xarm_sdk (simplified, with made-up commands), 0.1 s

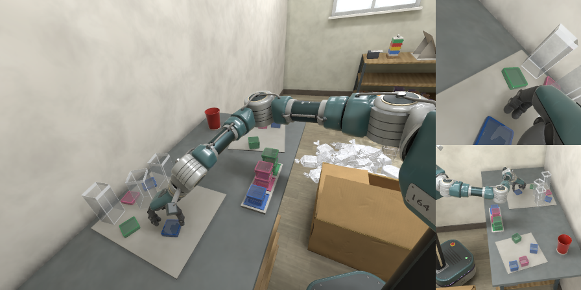R 654 -234 45, 2 4 -100, 95 -30 1, 68, tips 15 5 125, 24 88 126, 6 88 126, -9 40 66, -21 39 59. Base. Camera 482 177 577, -4 -83 -56, -98 14 -13
arm.set_servo_cartesian([653.8, -234.4, 45.0, 179.7, -2.3, 72.3])
arm.set_gripper_position(600)
arm.move_thumb(14.8, 5.1, 124.5)
arm.move_index(23.8, 87.7, 125.5)
arm.move_middle(6.5, 88.1, 125.6)
arm.move_ring(-9.5, 40.0, 66.0)
arm.move_little(-21.3, 39.1, 59.4)
base.move(0.0, 0.0, 0.0)

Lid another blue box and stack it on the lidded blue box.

arm.set_servo_cartesian([652.6, -234.6, 38.2, 179.8, -2.3, 72.8])
arm.set_gripper_position(601)
arm.move_thumb(14.9, 5.2, 124.5)
arm.move_index(23.7, 87.9, 125.5)
arm.move_middle(6.4, 88.3, 125.6)
arm.move_ring(-9.5, 40.0, 66.1)
arm.move_little(-21.1, 39.1, 59.5)
